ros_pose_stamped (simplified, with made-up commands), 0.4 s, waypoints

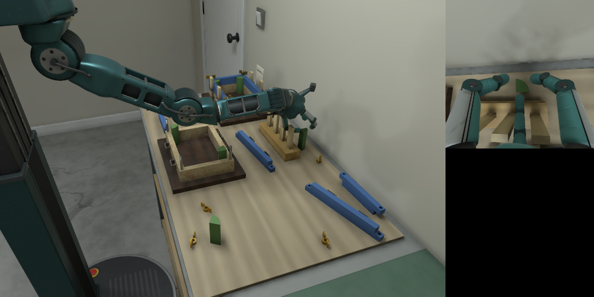R 801 7 116, 60 8 -80, -42 -82 -39, 43, tips 0 -30 153, 26 15 153, -26 15 152. Base. Camera 216 -878 709, 25 79 -56, 95 -31 -2
pose: {position: {x: 0.8014, y: 0.0067, z: 0.1156}, orientation: {x: -0.908, y: 0.274, z: -0.290, w: 0.130}}
gripper: {position: 0.0433}
thumb: {thumb_x: 0.0000, thumb_y: -0.0302, thumb_z: 0.1526}
index: {index_x: 0.0259, index_y: 0.0150, index_z: 0.1527}
middle: {middle_x: -0.0258, middle_y: 0.0149, middle_z: 0.1524}
base: {forward: 0.0000, left: 0.0000, turn_left: 0.000}

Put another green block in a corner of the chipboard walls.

pose: {position: {x: 0.8026, y: 0.0059, z: 0.0806}, orientation: {x: -0.909, y: 0.270, z: -0.289, w: 0.131}}
thumb: {thumb_x: 0.0000, thumb_y: -0.0297, thumb_z: 0.1529}
index: {index_x: 0.0257, index_y: 0.0148, index_z: 0.1527}
middle: {middle_x: -0.0255, middle_y: 0.0147, middle_z: 0.1524}
